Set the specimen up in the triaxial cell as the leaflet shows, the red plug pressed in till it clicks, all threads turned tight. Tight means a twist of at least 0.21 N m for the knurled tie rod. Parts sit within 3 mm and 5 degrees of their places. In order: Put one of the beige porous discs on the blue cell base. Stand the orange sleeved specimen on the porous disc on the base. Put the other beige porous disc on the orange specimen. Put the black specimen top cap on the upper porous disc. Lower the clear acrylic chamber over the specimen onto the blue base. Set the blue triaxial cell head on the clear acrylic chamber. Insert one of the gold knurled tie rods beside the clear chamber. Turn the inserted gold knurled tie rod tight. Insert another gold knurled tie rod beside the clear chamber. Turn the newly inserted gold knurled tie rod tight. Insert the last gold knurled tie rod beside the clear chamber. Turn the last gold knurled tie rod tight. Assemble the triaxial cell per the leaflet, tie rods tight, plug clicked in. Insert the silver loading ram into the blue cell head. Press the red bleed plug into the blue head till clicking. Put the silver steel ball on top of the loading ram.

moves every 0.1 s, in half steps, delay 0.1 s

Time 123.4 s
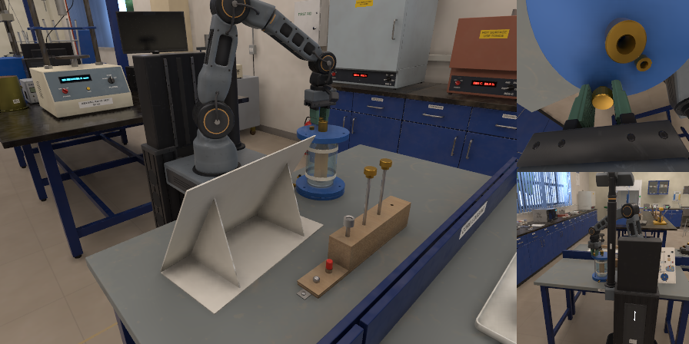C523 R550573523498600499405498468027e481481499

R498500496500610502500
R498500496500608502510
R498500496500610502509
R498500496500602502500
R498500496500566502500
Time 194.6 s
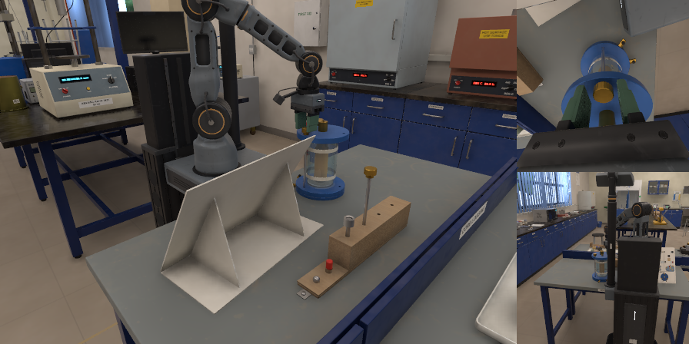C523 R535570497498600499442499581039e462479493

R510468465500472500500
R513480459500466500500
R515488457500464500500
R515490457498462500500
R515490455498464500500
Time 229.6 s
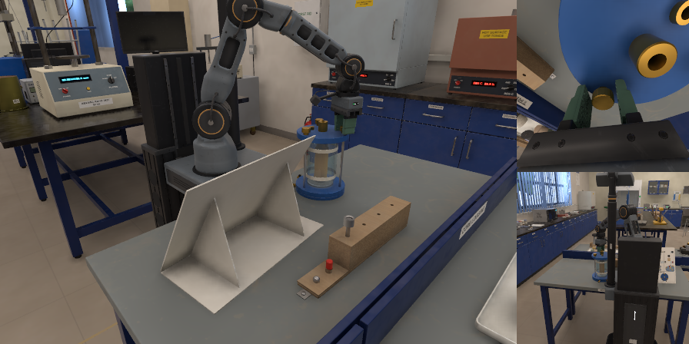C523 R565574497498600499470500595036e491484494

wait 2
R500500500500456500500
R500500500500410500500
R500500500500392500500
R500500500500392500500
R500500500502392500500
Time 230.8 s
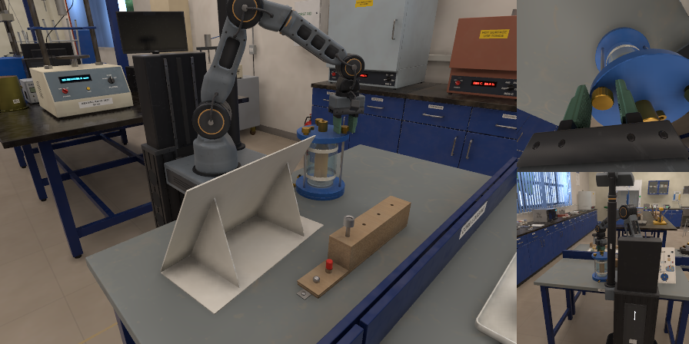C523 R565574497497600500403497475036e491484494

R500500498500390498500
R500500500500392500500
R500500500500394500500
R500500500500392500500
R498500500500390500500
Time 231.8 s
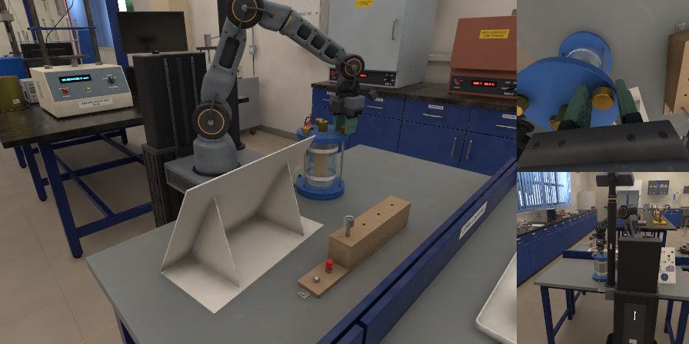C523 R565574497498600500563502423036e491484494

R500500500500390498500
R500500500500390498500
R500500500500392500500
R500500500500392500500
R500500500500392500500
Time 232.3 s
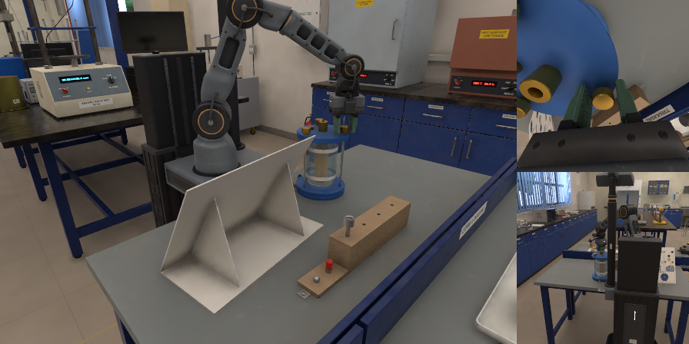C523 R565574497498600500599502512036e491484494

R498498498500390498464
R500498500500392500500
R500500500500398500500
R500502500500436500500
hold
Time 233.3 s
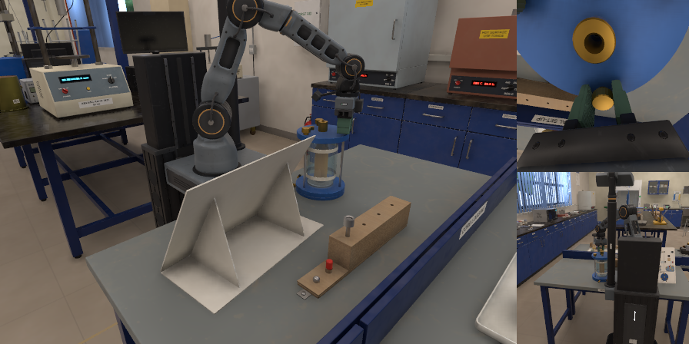C523 R566574497498600500540501592027e491484494

R498500500500612500500
R498500498500612500500
R498498498500612500500
R498498498500612500500
R498498498500612500500
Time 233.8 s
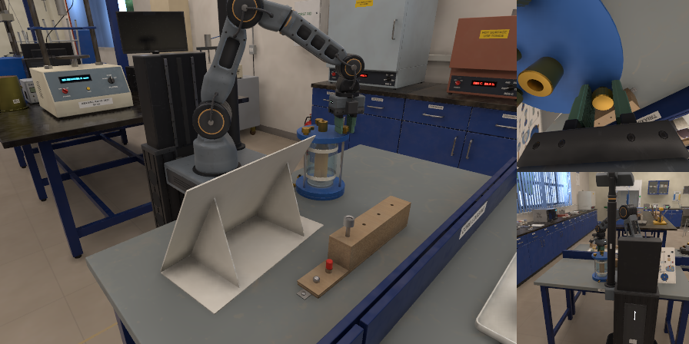C523 R566574497498600500598502518027e491484494

R498498498500612500500
R498500498500612502500
R498500498500614502500
R498500498500614502500
R498500500500614500500
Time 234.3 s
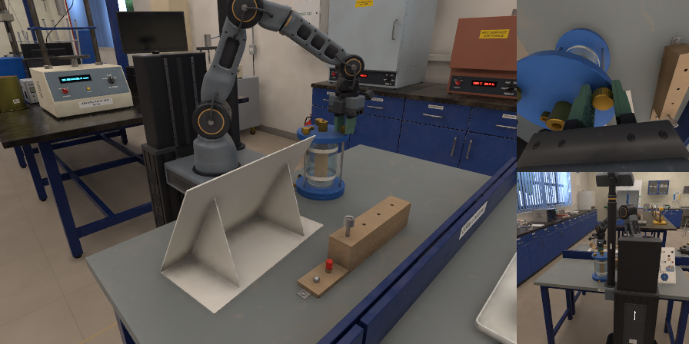C523 R566574497498600500567501426027e491484494

R498500500500614500500
R498500500502612500500
R498500498502612500500
R498500498502612500500
R498498498502614500500
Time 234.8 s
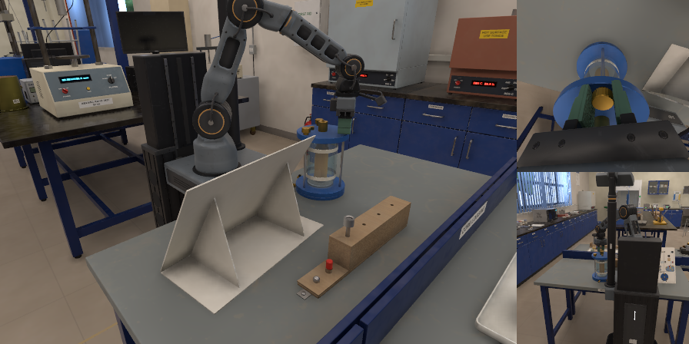C523 R566574497498600499471499404027e491484494

R498498500502614500500
R498498500502612500500
R498500500500612500500
R498500500500612500500
R498500498500612500500
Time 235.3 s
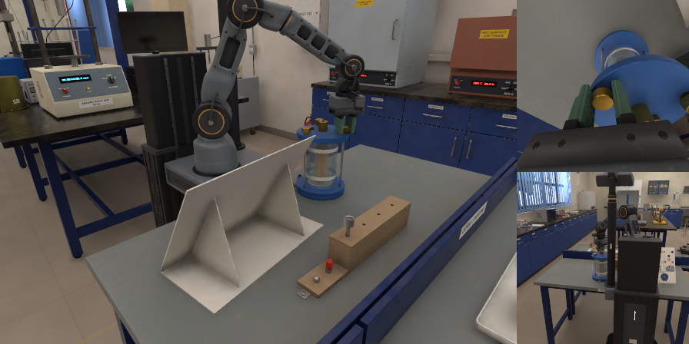C523 R566574497498600500401498485027e491484494

R498500498500612500500
R498500498500614500500
R498500500500606500500
R500500500500568500500
R500500500500528500500
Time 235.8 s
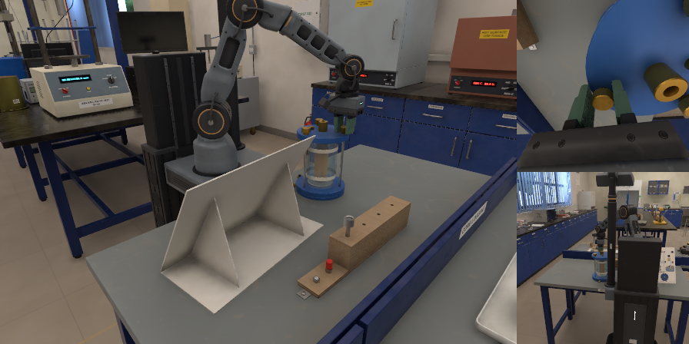C523 R565574497498600500433499574028e491484494

hold
hold
R500500500500502500513
hold
hold
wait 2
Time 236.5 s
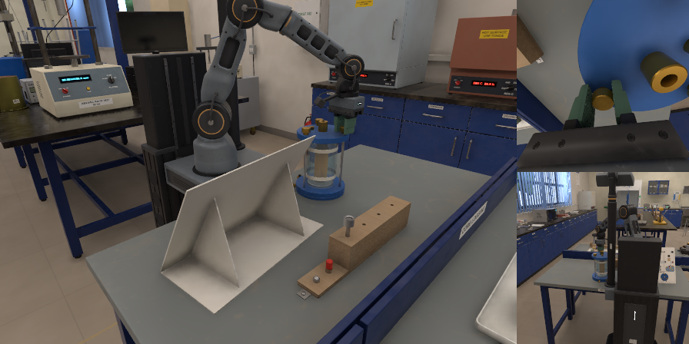C523 R565574497498600499442499581030e491484494

hold
hold
hold
R500478500
R500458502500500500504
R495448510500492500500
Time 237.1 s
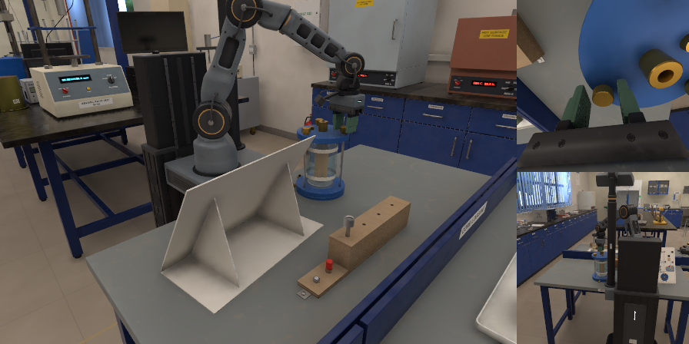C523 R566571497498600499442499582040e491484494

R489454517500482500500
R486466523500474500500
R486476525500468500500
R484484527500464502500
R482486529500464500500
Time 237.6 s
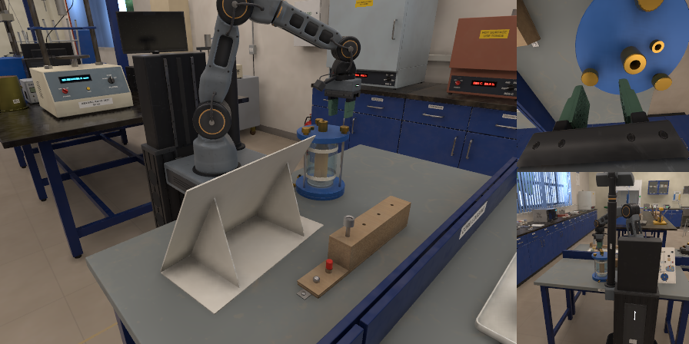C523 R562562502498600499427499568044e485482495

R482490529500464500500
R482492529502464500500
R484494529502464500500
R484498529500464500500
R482502529500464500500
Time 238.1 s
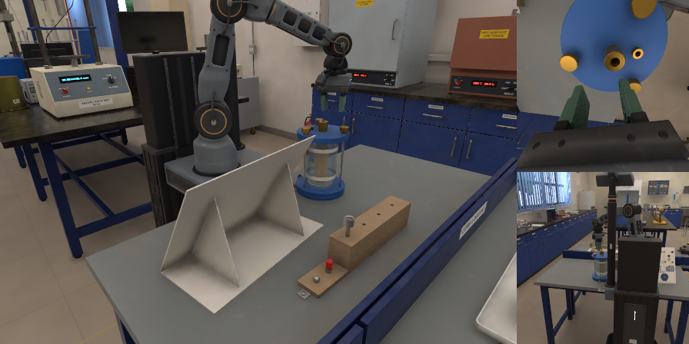C523 R558559510498600499408499539044e480481496

R482506529500464500500
R482508529500466500500
R484512529500466500500
R484514529500464500500
R484514529500464500500
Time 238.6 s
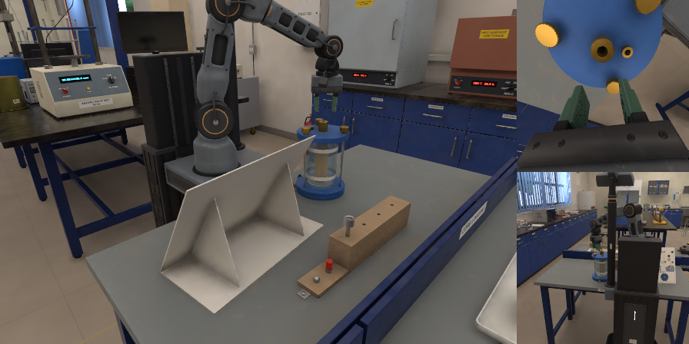C523 R553561518498600499400498507044e478481497

R484514525500468502500
R489518517500474500500
R493530510500486500500
R496542506
R498544504
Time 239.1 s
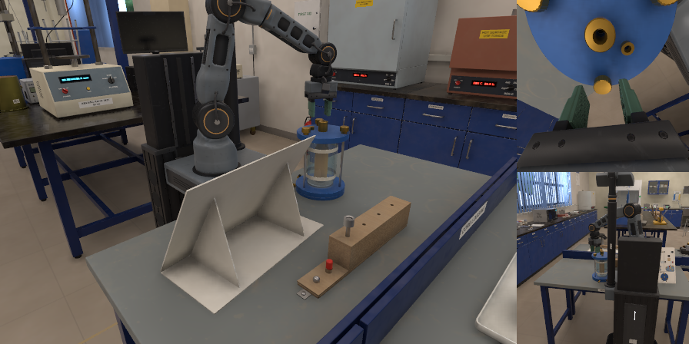C523 R550567523498600498401498485044e478481498

R500536502
R500520500
hold
hold
hold
R500500500500500500460
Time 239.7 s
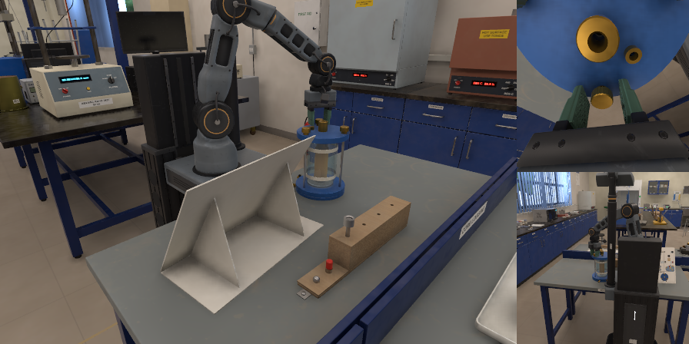C523 R550574523498600498401498485044e481481499

R500500500500500500460
R500500500500500500460
hold
hold
R500500498500500500463
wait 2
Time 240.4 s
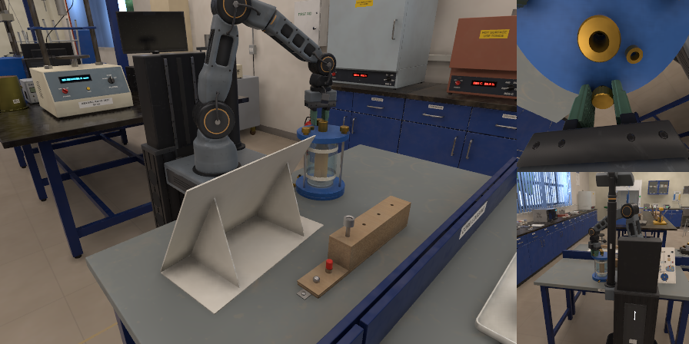C523 R550574523498600498401498485027e481481499

R498500498500506500500
R498500498500518500500
R498500500500526500500
R498500500500530500500
R498500500500528500500
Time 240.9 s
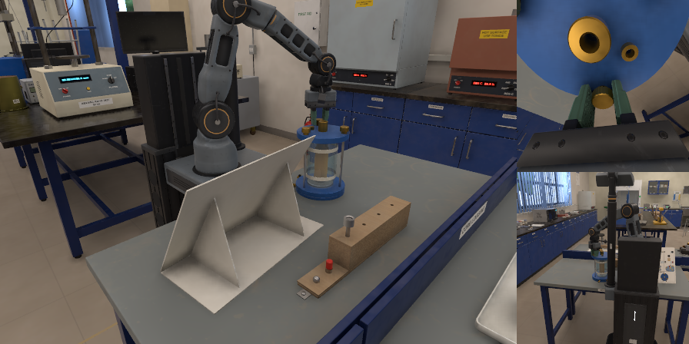C523 R550574523498600498400498494027e481481499

R498500498500522500500
R498500498500516500500
R498500498500514500500
R498500498500512500500
R498500500500512500500
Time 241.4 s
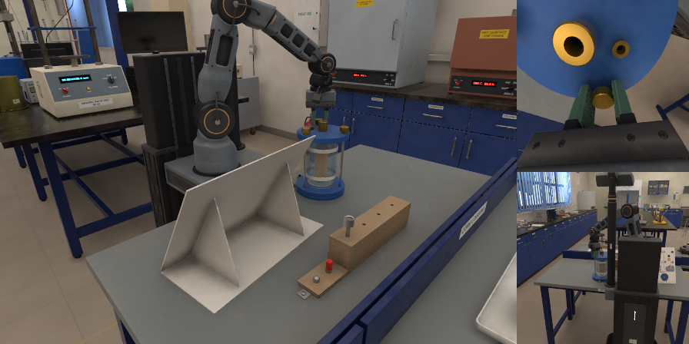C523 R550574523498600498401498511027e481481499

R498500500500510500500
hold
hold
R498500500500512500500
R498500500500522500500
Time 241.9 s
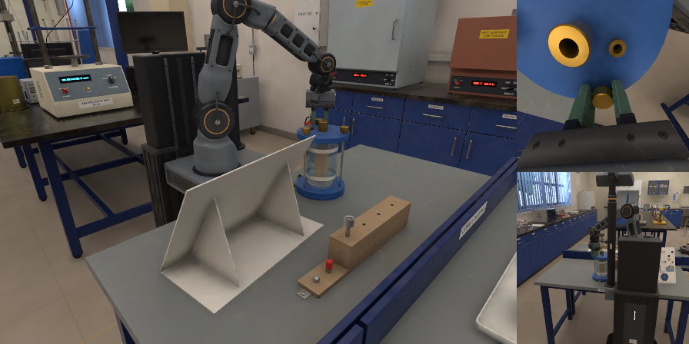C523 R550574523498600498401499516027e481481499

R498500498500526500500
R498500498502526500500
R498500500502518500500
R498500500
hold
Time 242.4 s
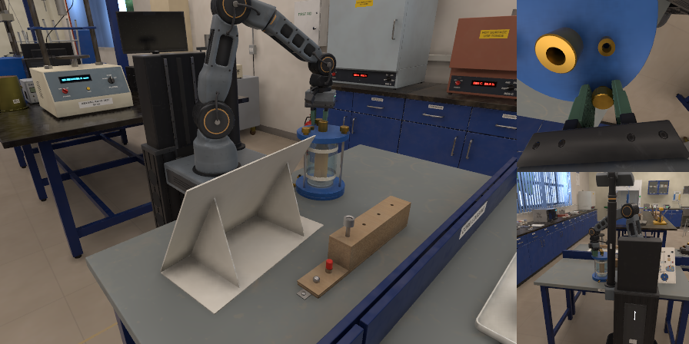C523 R550574523498600499405499533027e481481499

hold
R498500500500504500513
hold
hold
hold
hold
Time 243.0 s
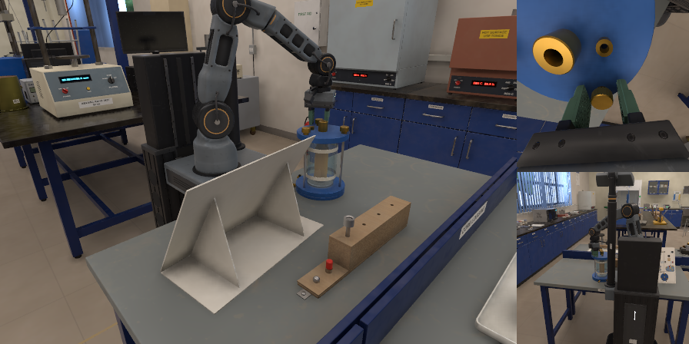C523 R550574523498600499406499534040e481481499

hold
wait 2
R500482500500500500503
R498462498500498500504
R489444483500496500500
R480438465500492500500
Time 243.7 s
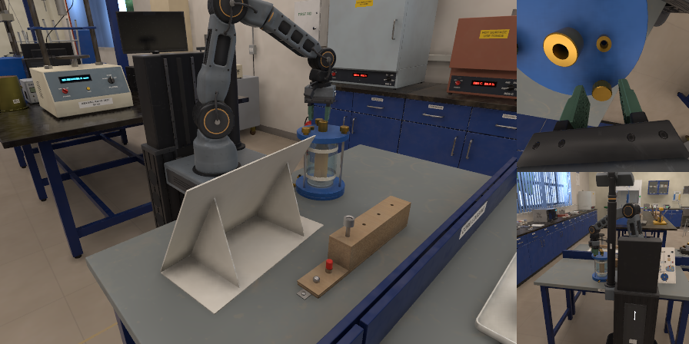C523 R550569523498600499406499534044e479481498

R468450442500486500500
R459470427500482502500
R455494419500482502500
R457514421498482500500
R462528433498484500500
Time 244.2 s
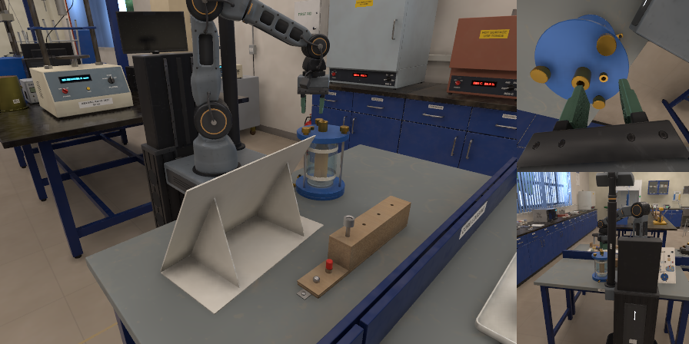C523 R540560505498600500402498521044e465479493

R471534450498488500500
R486540473500494500500
R495544490
R500542498
R500534500
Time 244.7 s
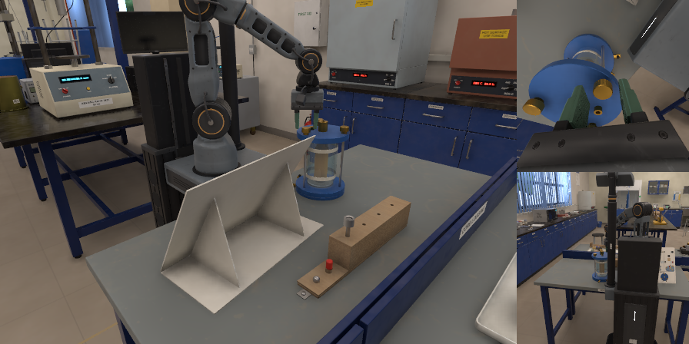C523 R535570497498600500401498513044e461479493

R500520500
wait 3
R500500500500500500460
R500500500500500500460
R500500500500500500460
hold
R500500500500500500461
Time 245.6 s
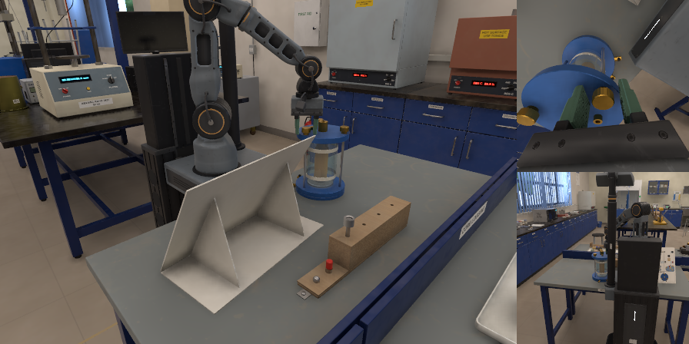C523 R535574497498600500401498513039e464479493

hold
hold
hold
R500500500500506500500
R500500500500518500500
R500500500500526500500
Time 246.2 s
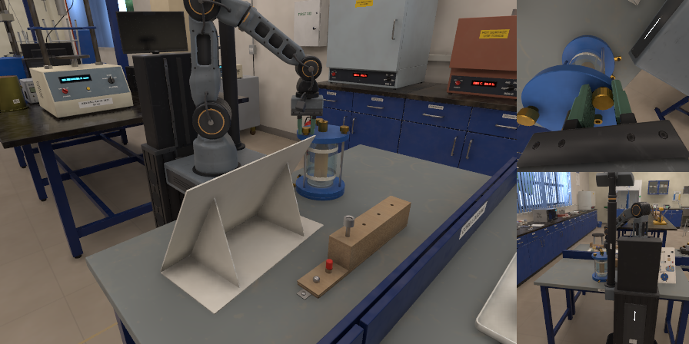C523 R535574497498600500401498515027e464479493

R500500500500528500500
R500500500500530500500
R500500500500532500500
R500500500500524500500
R500500498500514500500
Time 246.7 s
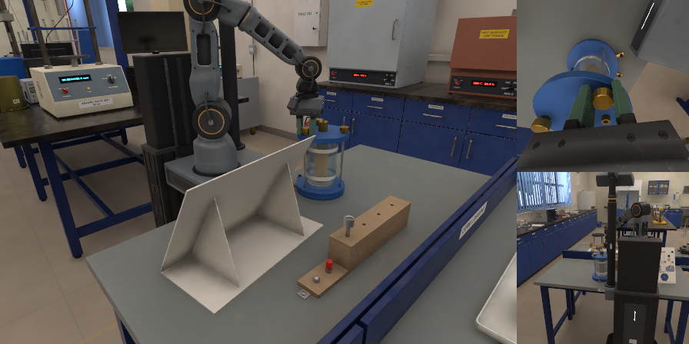C523 R535574497498600500408498538027e464479493

hold
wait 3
R500500500500502500513
hold
hold
hold
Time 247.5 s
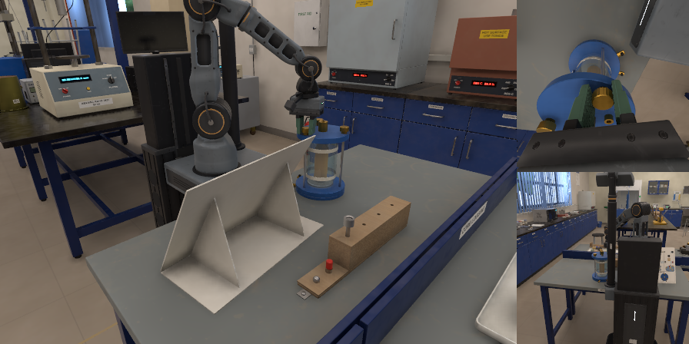C523 R535574497498600500410498543027e464479493

hold
hold
hold
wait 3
R500478500500500500503
R502456494500498500504
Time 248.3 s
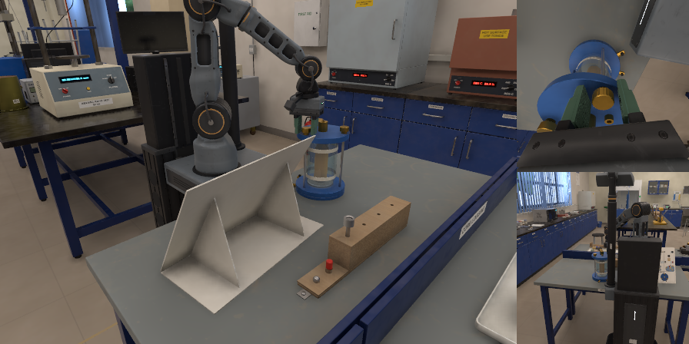C523 R535574497498600500410498544040e464479493

R518450471498490500500
R536458444494480500500
R549478425492474499500
R556492412490470499500
R557500404490468499500
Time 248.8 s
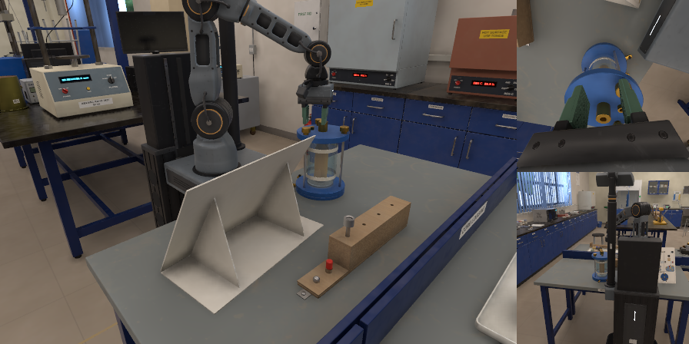C523 R542564487499600497405500532044e465479493

R555502399490466499500
R547502397490466497500
R541500395488466497500
R533500392488466497500
R528500390488466499500
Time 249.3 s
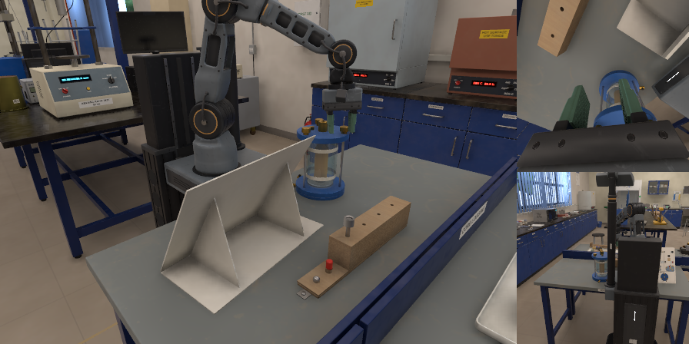C523 R555564463501600490400502506044e480481488

R519502391490466499500
R513504391490466497500
R507508394488466497500
R501516402488464497500
R488532409488464497500
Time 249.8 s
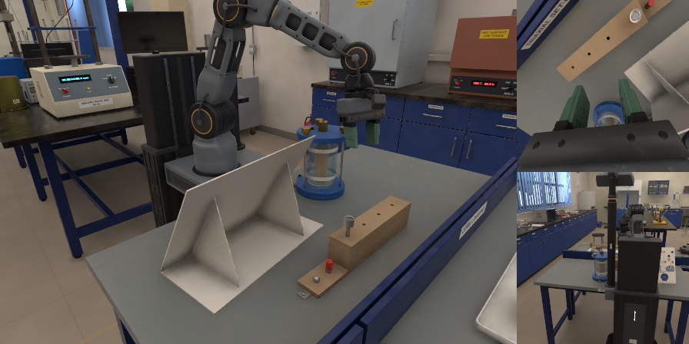C523 R561565432508598483404503472044e488484479

R474548416488464499500
R458562435490466499500
R447576452490468497500
R452582467490472497500
R464580473492478499500
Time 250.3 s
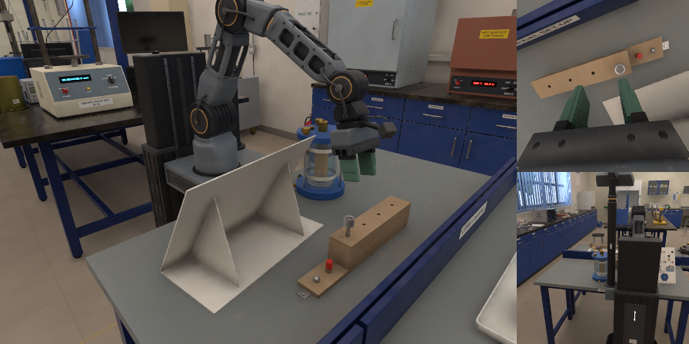C523 R553578413516597479418501442044e489487470

R481564483496488500500
R493544491
R500522498
R500508498
hold
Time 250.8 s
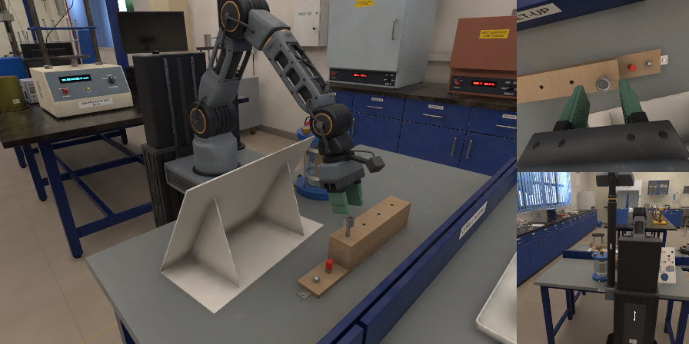C523 R548593409519596478425500434044e492490465

hold
R504512498
R508526495
R509536491500498502500
R509536491
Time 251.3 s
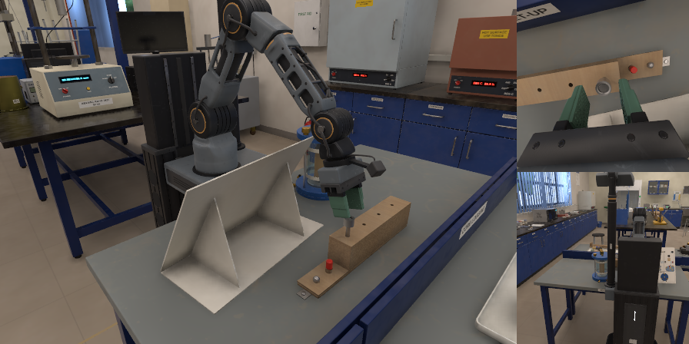C523 R549596408519596478425500434044e494492463

R507532492
R504526494
hold
R502502498
hold
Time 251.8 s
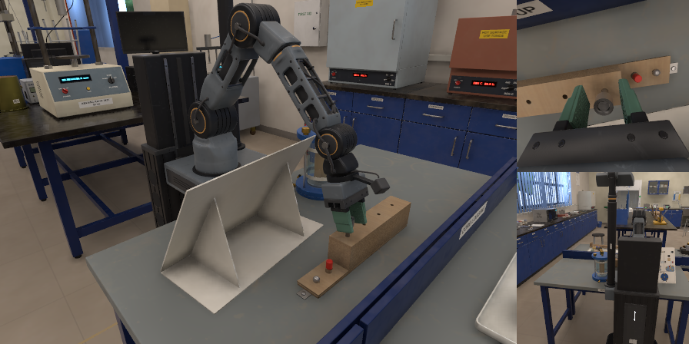C523 R551603406518596478425499433044e498496459

R500500500500500498474
hold
R500500500500500500500
hold
hold
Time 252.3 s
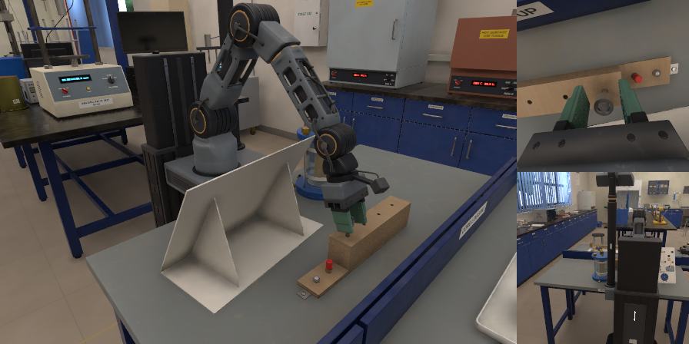C523 R551603406519596478425500433044e498496459

hold
hold
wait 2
R498500500500500500492
hold
hold
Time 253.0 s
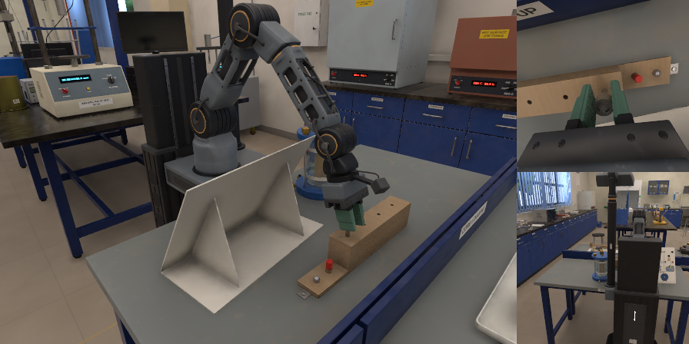C523 R551603406519596478425500433024e498496459

R500500500
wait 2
R500478500
R500456500
R500436500
R500430500
R500426500
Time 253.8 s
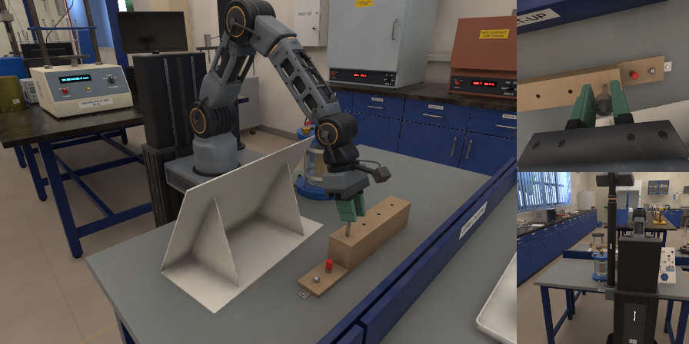C523 R551595406519596478425500433024e495492462

R500426504
R501428518500494500500
R504430536500488500500
R504432558500482500500
R503432578500476500500
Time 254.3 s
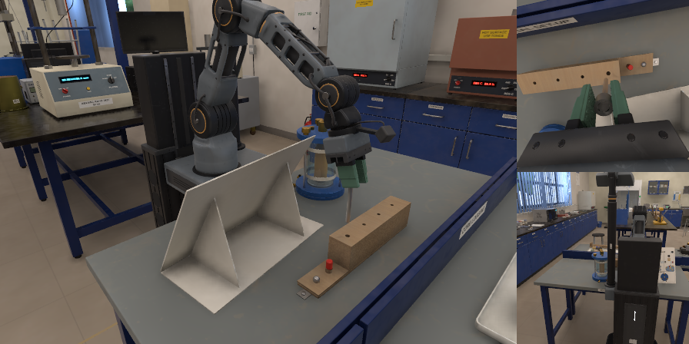C523 R551576410520596479428500430024e487486471

R502440590500474500500
R504448594502472500500
R505454601502470500500
R505460601500468500500
R505462605500468500500
